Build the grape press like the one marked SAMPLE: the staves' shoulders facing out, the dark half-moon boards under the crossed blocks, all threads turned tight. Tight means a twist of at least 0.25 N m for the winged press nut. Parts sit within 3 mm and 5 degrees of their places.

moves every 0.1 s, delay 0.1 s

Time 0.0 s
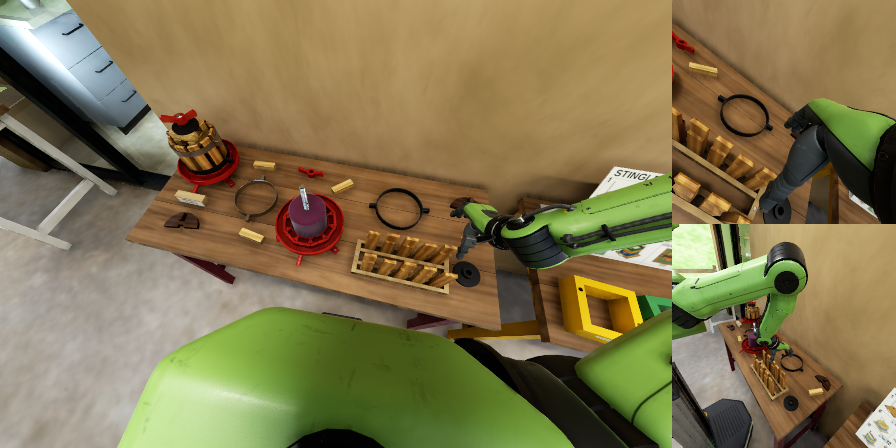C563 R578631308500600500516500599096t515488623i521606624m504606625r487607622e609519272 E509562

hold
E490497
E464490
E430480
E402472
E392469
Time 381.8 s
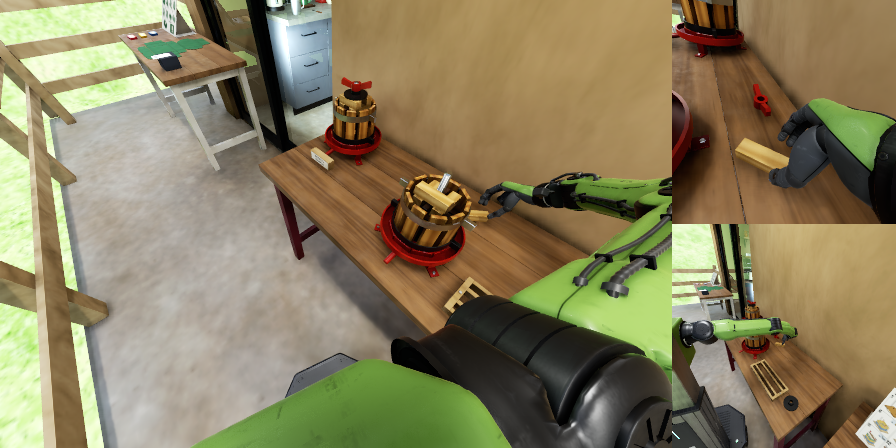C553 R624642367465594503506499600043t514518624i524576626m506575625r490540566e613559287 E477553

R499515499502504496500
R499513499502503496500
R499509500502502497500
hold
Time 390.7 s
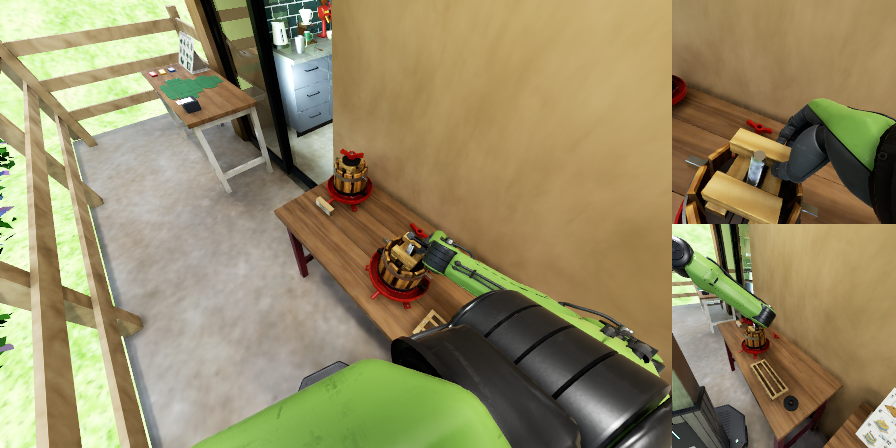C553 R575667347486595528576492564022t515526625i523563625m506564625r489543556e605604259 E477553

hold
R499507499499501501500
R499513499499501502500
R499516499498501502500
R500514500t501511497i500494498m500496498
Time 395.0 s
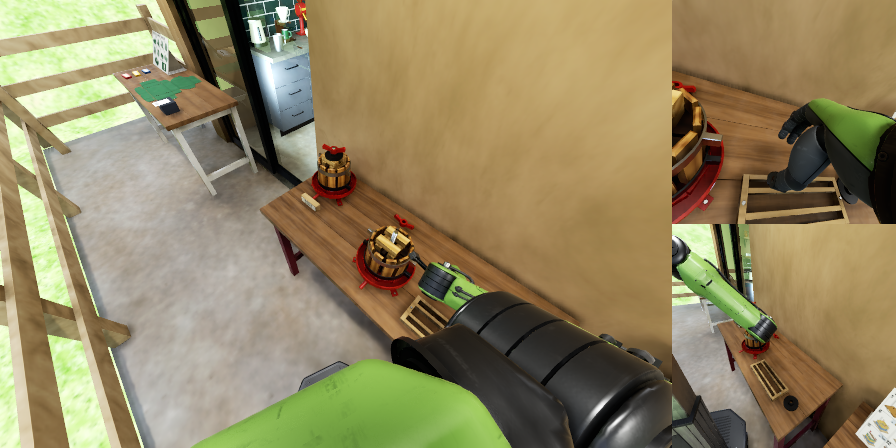C553 R580671316498599512593497537052t515513624i524580625m507580625r490540566e607605241 E477553

R500499498 B437504437
B441503441
R498499501 B449502450
B460502460
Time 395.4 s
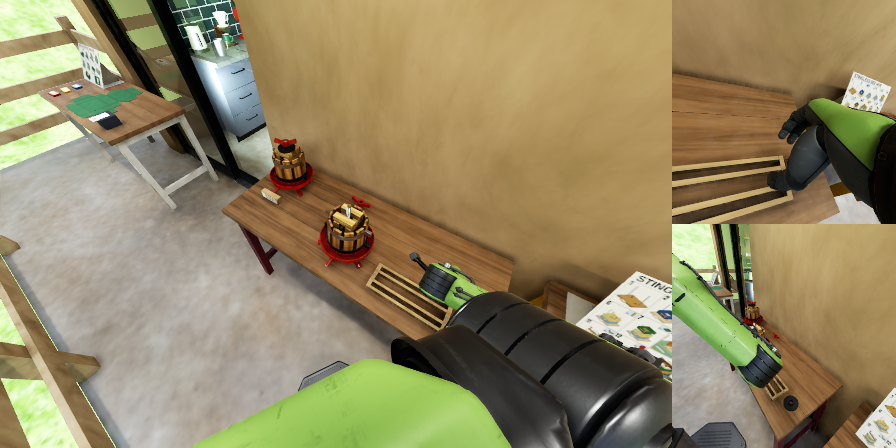C553 R580671317498599512593497537052t515513624i524580625m507580625r490540566e606605244 E477553

R498500503 B474501472
B488501488
R497501505
hold
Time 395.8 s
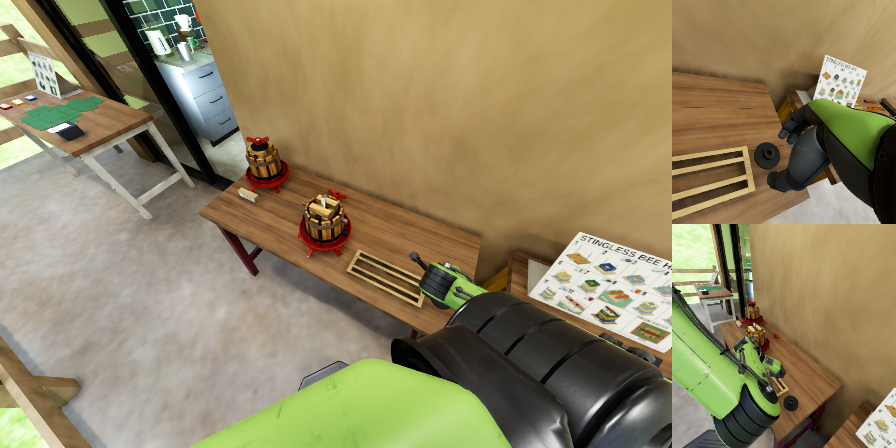C553 R580671318498599513593497538052t515513624i524580625m507580625r490540566e605605249 E477553

hold
hold
hold
hold
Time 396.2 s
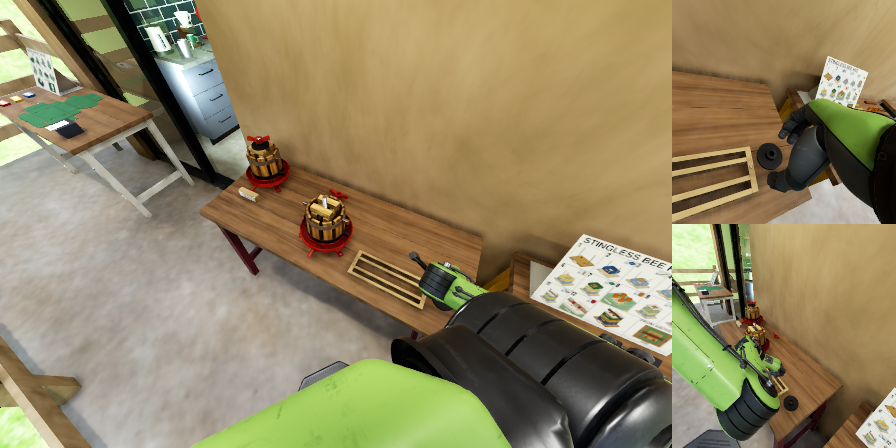C553 R580671317498599512593497537052t515513624i524580625m507580625r490540566e605605248 E477553

hold
hold
R506505505500503499500
R515511509500507498500
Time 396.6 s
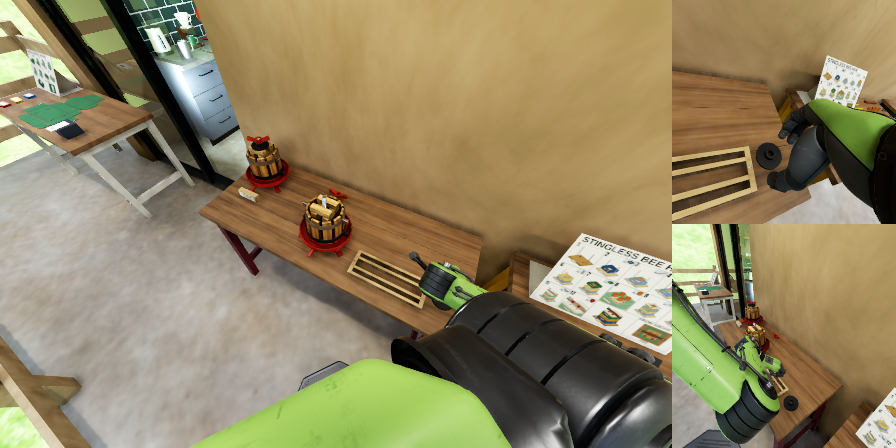C553 R580671317498599512593497537052t515513624i524580625m507580625r490540566e605606248 E477553

R522518513500511498500
R526522516500513497500
R529526517499516497500
R530527515499517497500
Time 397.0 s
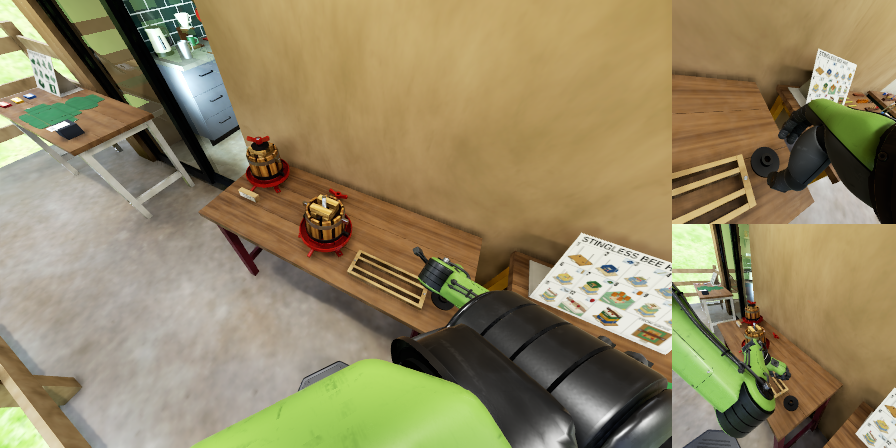C553 R590679323504599512597494522052t515513624i524580625m507580625r490540566e599612252 E477553

R529528511499517497500
R528528508498517498500
R523528505497517498500
R520528503496517499500
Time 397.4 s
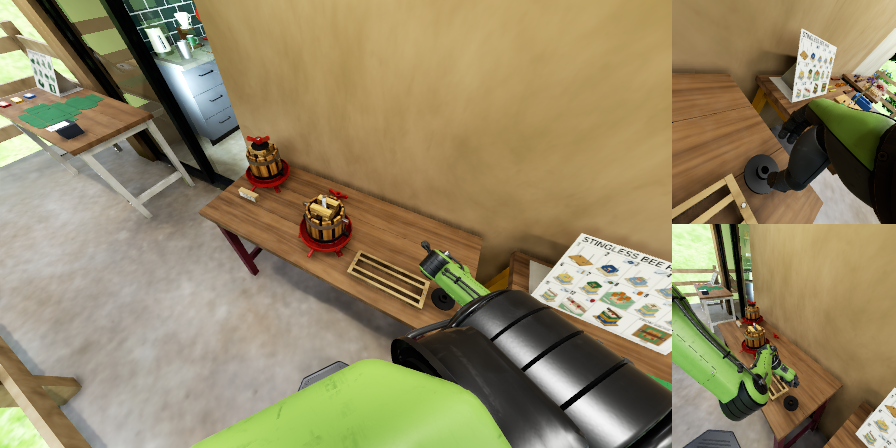C553 R601691327509599507600491498052t515513624i524580625m507580625r490540566e591620259 E477553

R515529499496517500500
R510528496496517500500
R505525494495515501500
R501522493495513501500
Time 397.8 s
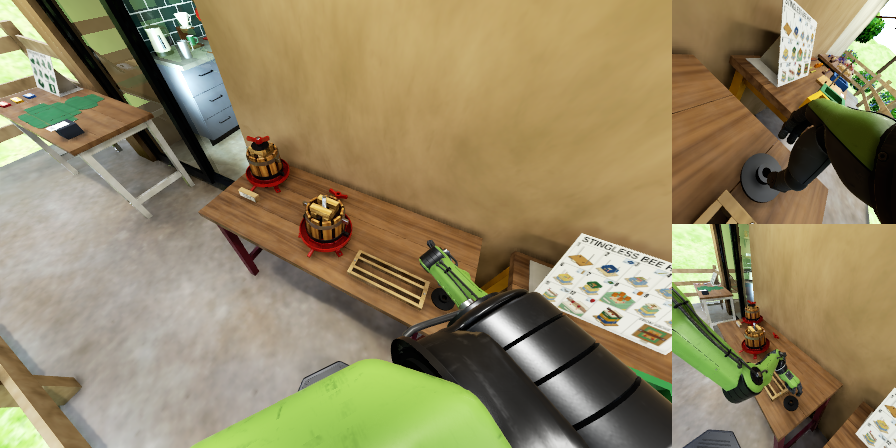C553 R607703326510600499596490474052t515513624i524580625m507580625r490540566e581625268 E477553

R499517493496510501500
R498512494497507501500
R498506497
R499502499499501500500
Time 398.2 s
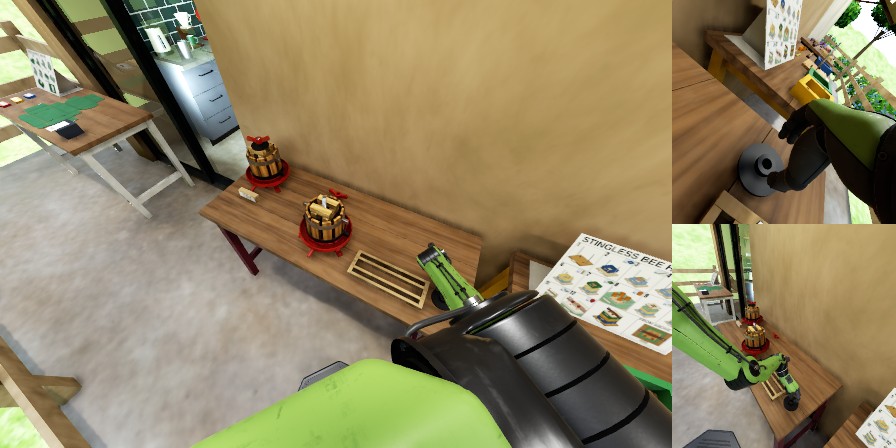C553 R606710324508599492592490463052t515513624i524580625m507580625r490540566e576626274 E477553

hold
hold
R502508499500499501500
R504516498500498503500
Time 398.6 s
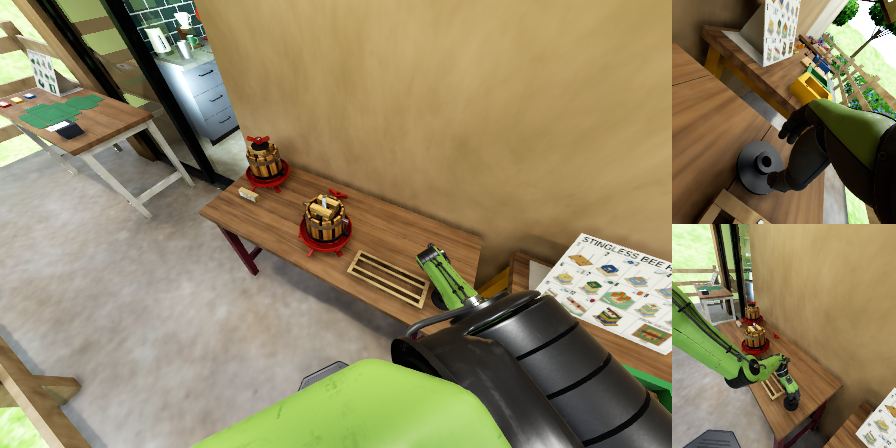C553 R606710324507599492592490463052t515513624i524580625m507580625r490540566e575626274 E477553

R504519498501498503500
R503517500501499503500
R502516499501500503500
R500514500501500503500
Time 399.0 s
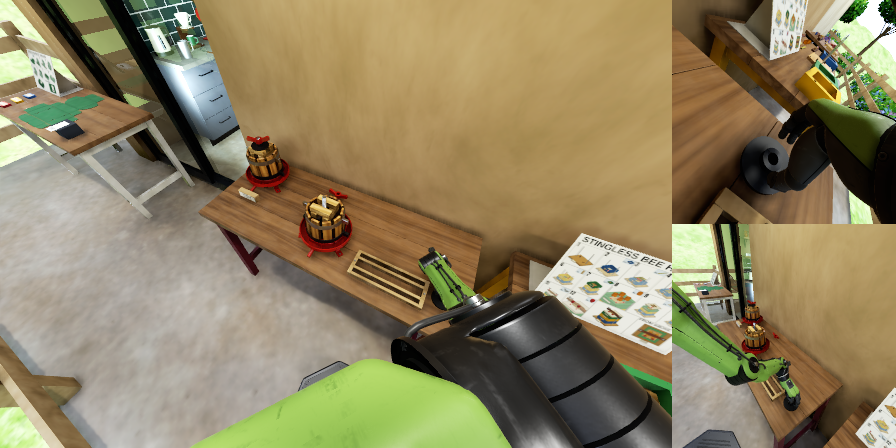C553 R608718323503600493593495464052t515513624i524580625m507580625r490540566e572626278 E477553

R500511500
R500508500500500502500
hold
hold
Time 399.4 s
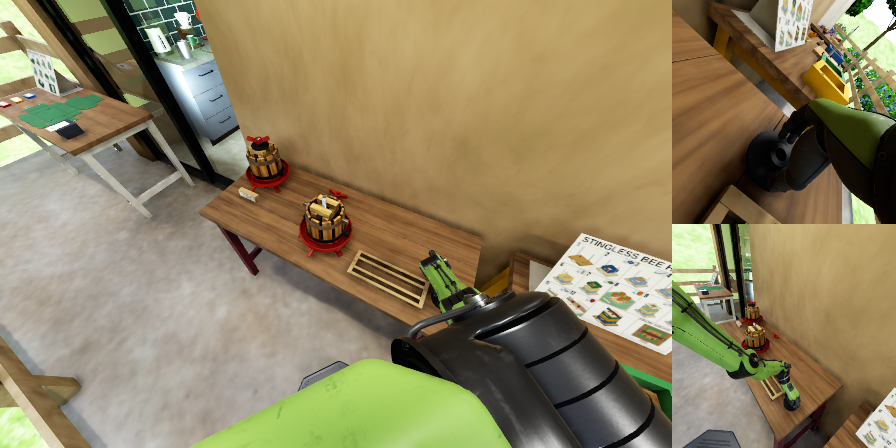C553 R608722323500600493593498464052t515513624i524580625m507580625r490540566e570626282 E477553

hold
R500500499t500505500i500495500m500495500
hold
Ri500495500m500495500
Rt500504500i500495500m500495500
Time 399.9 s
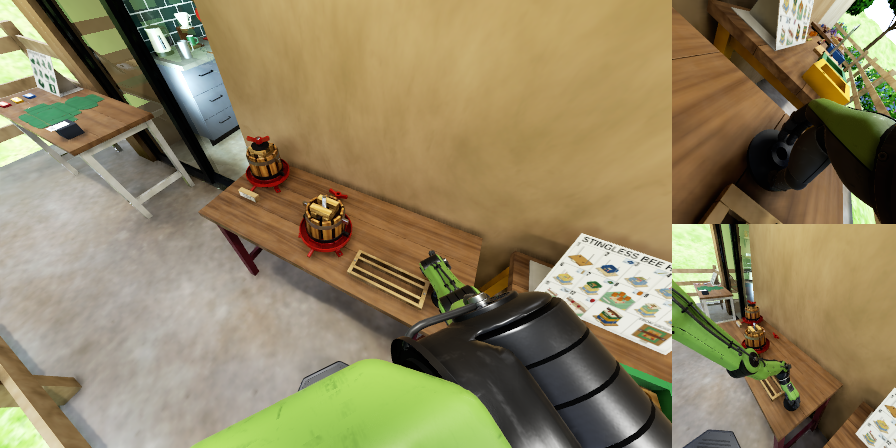C553 R608723323500600493593498464044t515516624i524575625m507576625r490540566e570626281 E477553

Ri500496500m500495500
Rt500504500i500496500m500495500
Rt500504500i500496500m500495500
Ri500496500m500495500
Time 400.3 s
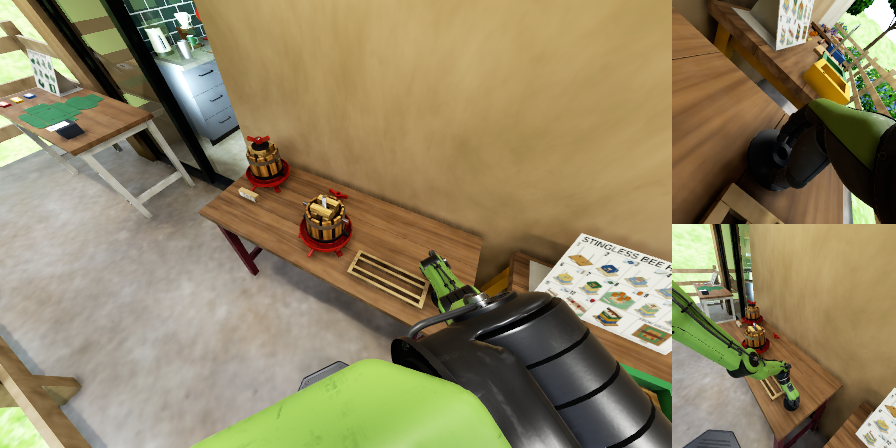C553 R608723323500600493593498464037t515518624i524571625m507571625r490540566e570626282 E477553

Rt500504500i499500500m499500500
Rt500505500
hold
Rt501505500
Rt501505500m501499500
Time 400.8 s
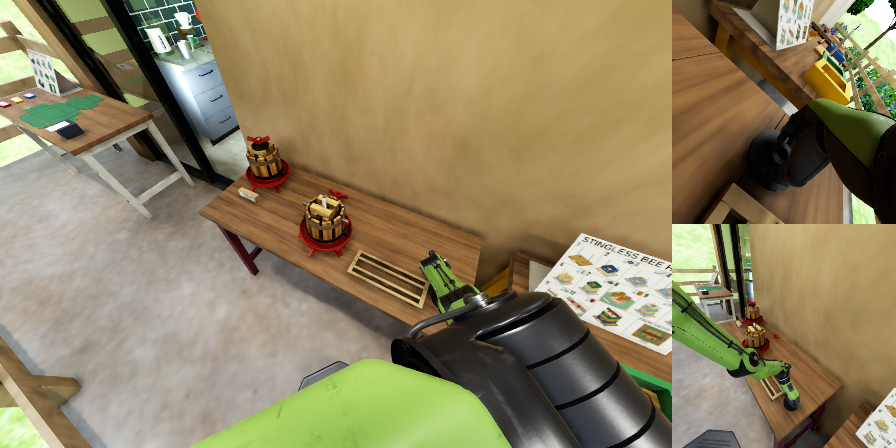C553 R608723323500600493593498464035t514521624i523571625m506571626r490540566e570626282 E477553

Rt501505500
Rt501505500
Rt501505500
Rt501506500
hold
Rt501507499
hold
Rt501507499
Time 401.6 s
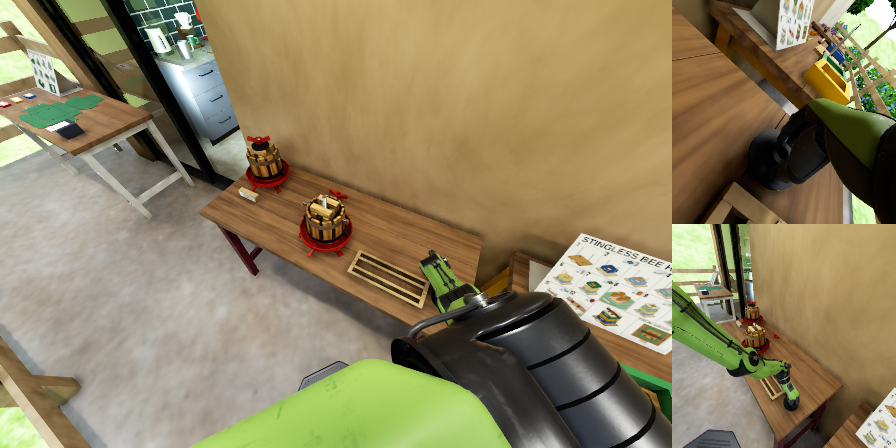C553 R608723324499600493593498464031t514525624i523572625m507572626r490540566e570626283 E477553

hold
Rt502509498i500496499m500494498r500500499
Rt502518495i499491498m499489496r500500497
Rt503526492i499487497m499486495
Rt503525492r500500497
Rr500500497
hold
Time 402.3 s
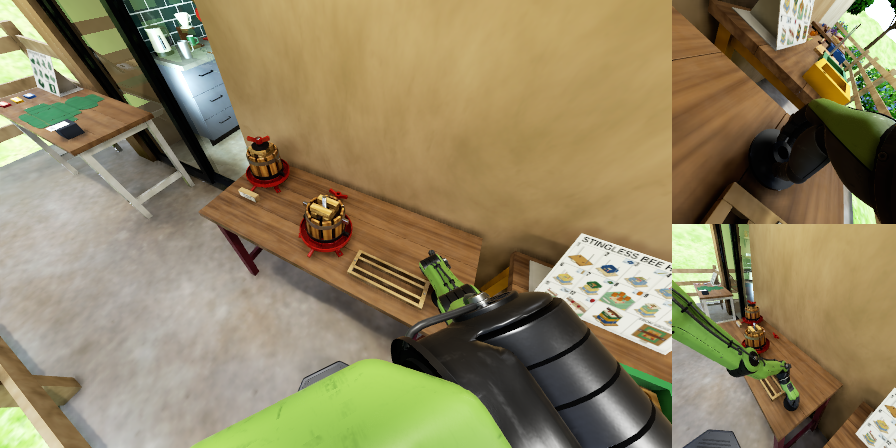C553 R608723324499600493593498464028t514527624i524570625m506570625r490540562e570626282 E477553

Rr500500497
hold
Rr500501497
R501497498500500499500
R501492499499500498500
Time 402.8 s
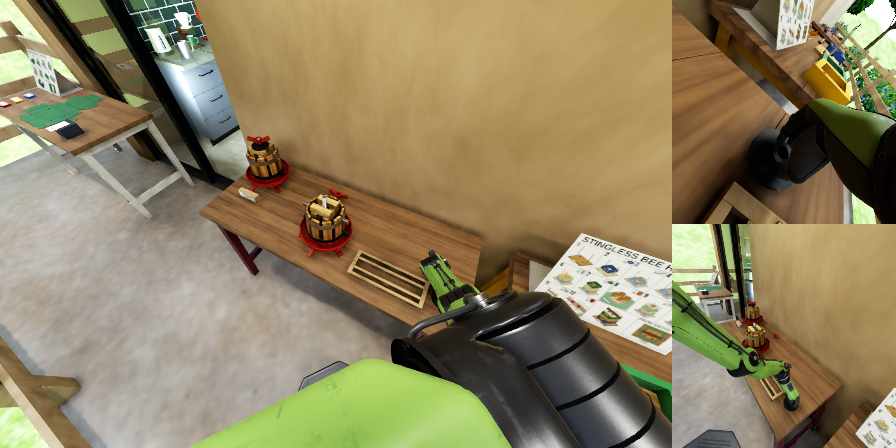C553 R607722323500600493593498464028t514527624i524570625m506570625r490541558e570626281 E477553

R501486499499500497500r500501498
R500481500500500496500
R498478501500498496500
R497476506499497497500
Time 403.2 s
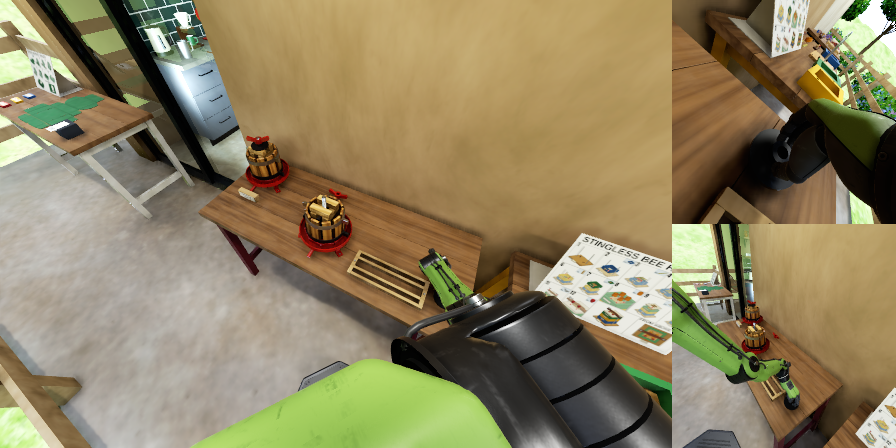C553 R607716323504600493593493465028t515527624i524570625m506570625r490542556e574626275 E477553

R494474515499494499500
R487473526499489502500
R479470533499485504500
R474468536500483505500
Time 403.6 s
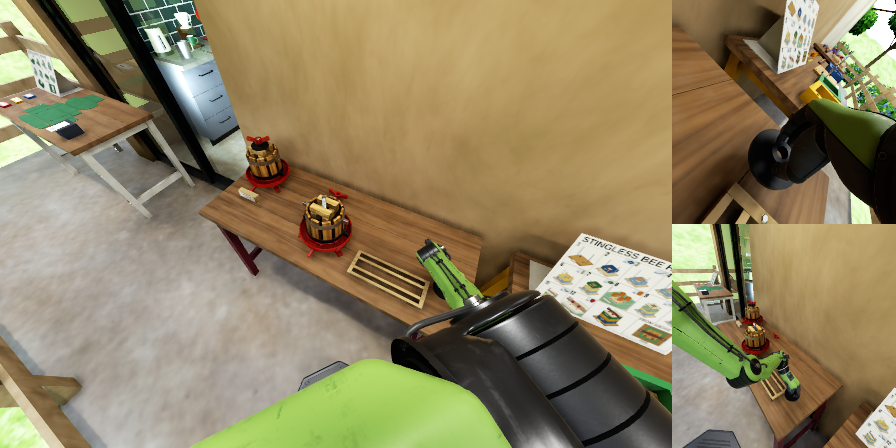C553 R602705332504600492598494479028t515527624i524570625m506570625r490542556e577625274 E477553

R471465535500482505500
R470464532500481504500
R470463530500481504500
R470462527500481503500
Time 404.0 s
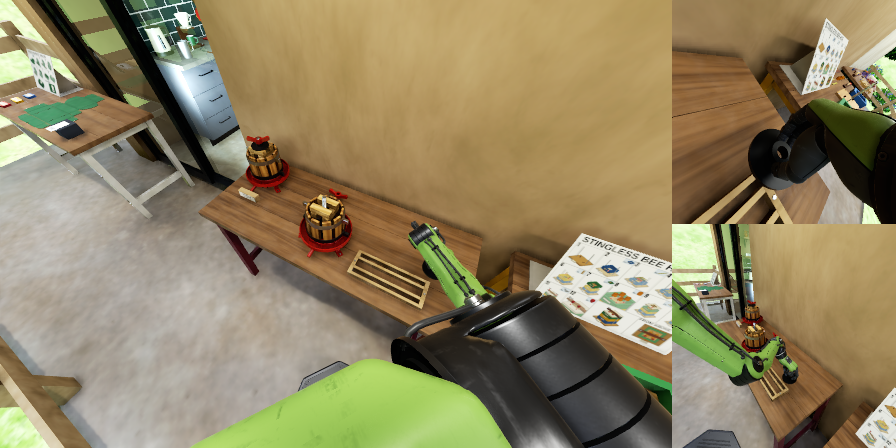C553 R591691345500600492600500505028t515527624i524570625m506570625r490542556e578624276 E477553

R470461524500480503500
R470460520501480502500
R470459517501481501500
R471459514501481500500t501525492i498488497r500501500
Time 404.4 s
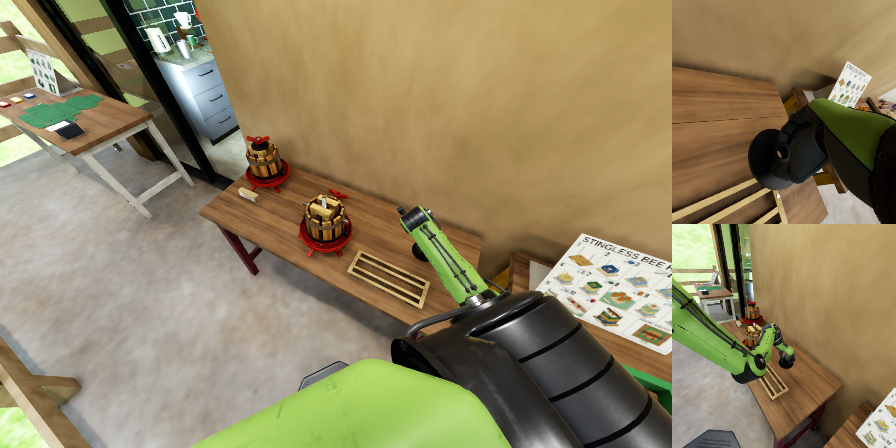C553 R579674354500600493595502532028t515527624i524570625m506570625r490542556e579622278 E477553

R472459512501481500500
R473458509501481499500
R474459506501481498500
R477463502501483498500
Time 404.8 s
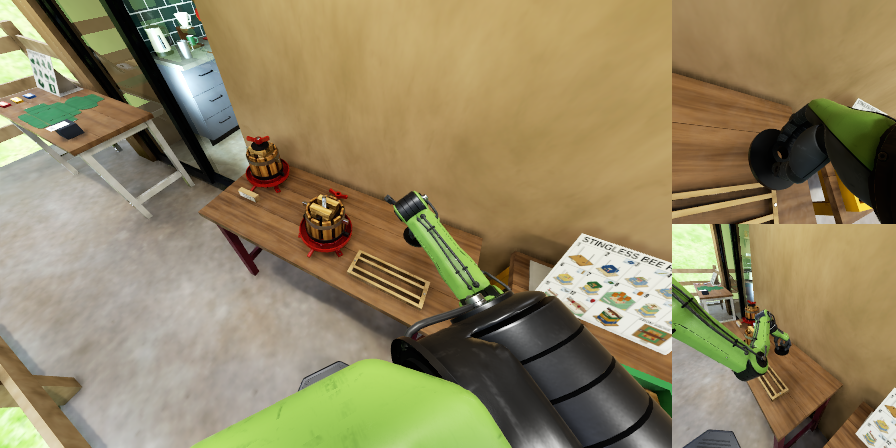C553 R568658358504600495582500557028t514527624i523570625m506570625r490543556e579621280 E477553

R481469500501486498500
R486476500501489498500
R491485500501493499500
R495493500
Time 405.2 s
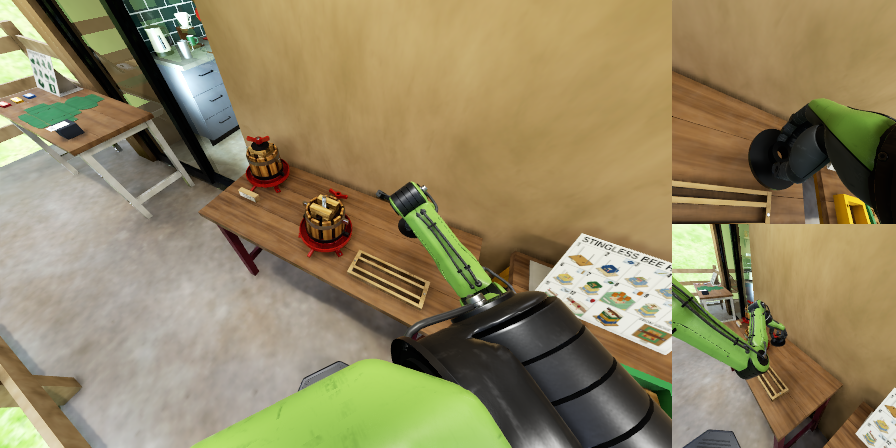C553 R563648358507600497572497570028t514527624i523570625m506570625r490543556e580621281 E477553

hold
hold
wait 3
R499499499
hold
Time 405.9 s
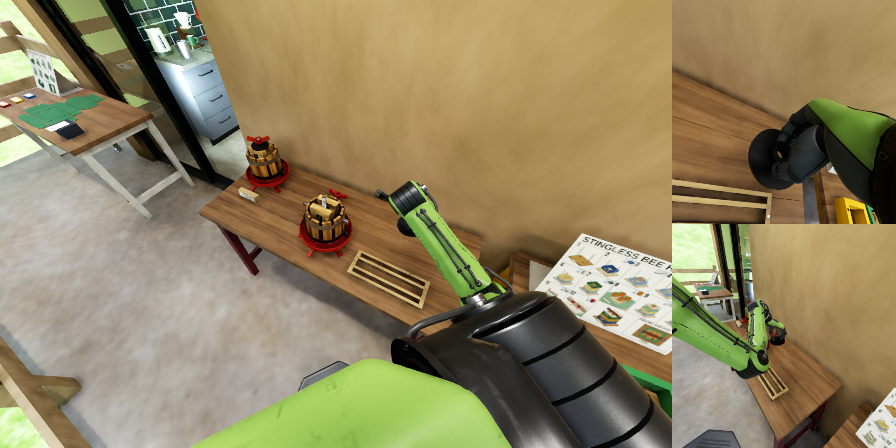C553 R562648358507600497572497570028t514527624i523570625m506570625r490543556e579621281 E477553

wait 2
B503500504
B512500517
B525501533
R496499504 B537501544
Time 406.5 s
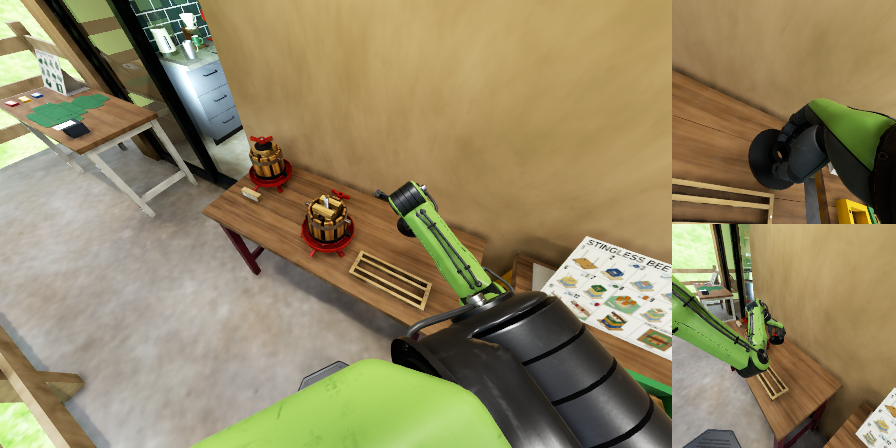C553 R562647359506600498572497570028t514527624i523570625m506570625r490543556e576621286 E477553

B546501550
R496500504 B551502558
B551502562
R499498498500499500500 B546501557
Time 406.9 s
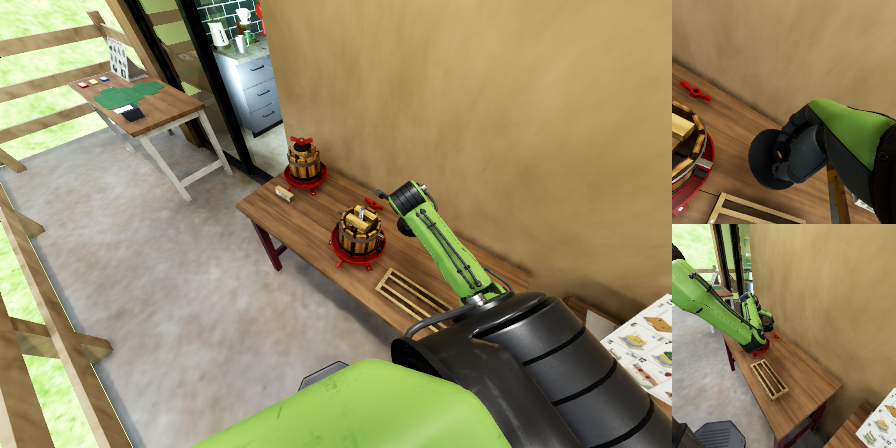C553 R562648358506600497572498570028t514527624i523570625m506570625r490543556e576621285 E477553

B538500546
R500497496500500500500 B527500533
R502497496 B513499517
hold
